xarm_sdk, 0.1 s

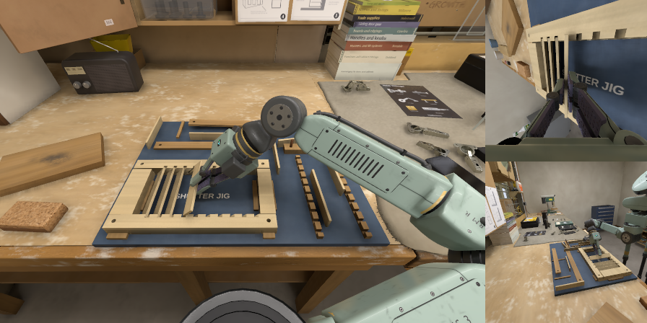R 549 101 69, -1 71 -71, 0 -71 -71, 5. Base. Head 0 44. Camera 238 0 433, 72 0 -69, 0 -100 0
arm.set_servo_cartesian([548.8, 101.2, 68.5, -134.9, 0.3, 0.3])
arm.set_gripper_position(36)
base.move(0.0, 0.0, 0.0)
head.move(0.1, 44.0)

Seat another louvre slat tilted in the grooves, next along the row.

arm.set_servo_cartesian([548.8, 104.2, 64.5, -134.9, 0.3, 0.2])
arm.set_gripper_position(0)
head.move(0.1, 43.9)
